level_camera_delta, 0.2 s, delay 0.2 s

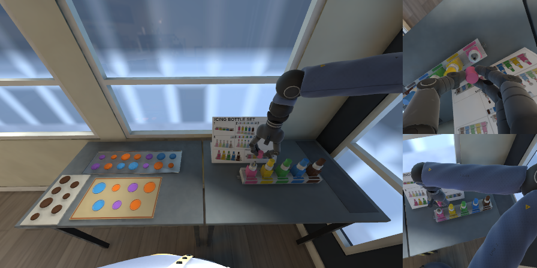R 304 526 447, 2 100 0, -82 2 58, 14, tips 0 -18 175, 15 19 177, -15 17 177. Base. Camera 1520, 0 66 75, 100 0 0

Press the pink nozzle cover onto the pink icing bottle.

R476505481499500501486t500532483i500471487m500474488 B500500500
